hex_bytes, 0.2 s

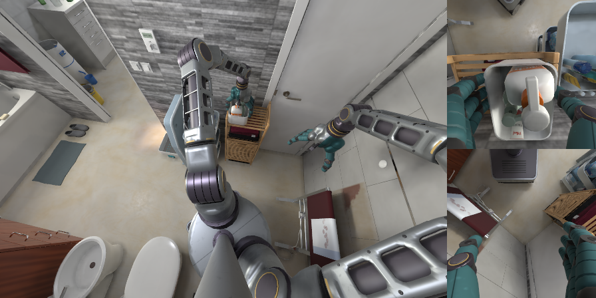R 509 805 378, 0 100 0, -56 0 83, 202, tips 0 -119 232, 37 116 235, 0 116 235, -37 116 235. L 128 963 852, 1 100 -1, -97 1 23, 160, tips 0 94 233, 37 -95 234, 0 -94 234, -37 -92 234. Camera 1923, 0 89 45, 100 0 0

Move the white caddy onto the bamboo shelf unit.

8007FF8008008008000008008008008008008008008008008008008008007FF8008008008003438008987F28007777ED8007907F280079D7F2
